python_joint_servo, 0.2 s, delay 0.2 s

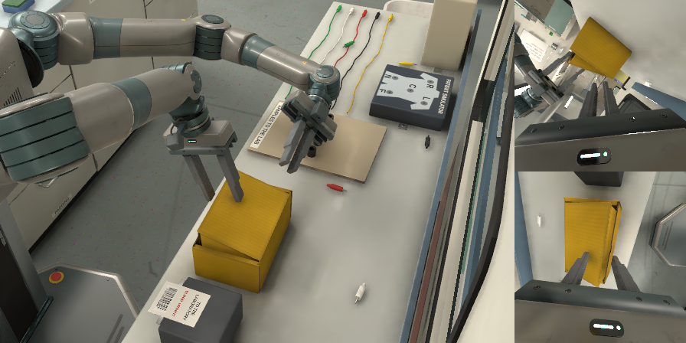R joints 122 10 -113 107 -82 68 9, 580 21 119, 30 -4 -95, -95 11 -30, 56. L joints 73 42 -74 68 -22 72 -44, 691 138 123, -12 -98 -15, 72 2 -69, 14. Torso joints 636. Base. Camera 849 -760 956, -18 71 -69, 97 25 0
right.servo_j([2.128, 0.172, -1.977, 1.867, -1.425, 1.193, 0.151])
right.gripper.move(0.056)
left.servo_j([1.270, 0.728, -1.295, 1.187, -0.387, 1.264, -0.774])
left.gripper.move(0.014)
torso.move(0.636)
base.move(0.000, 0.000, 0.000)

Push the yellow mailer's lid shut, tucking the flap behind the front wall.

right.servo_j([2.077, 0.182, -1.964, 1.822, -1.356, 1.203, 0.081])
right.gripper.move(0.053)
left.servo_j([1.132, 0.929, -1.192, 1.550, -0.269, 1.113, -0.792])
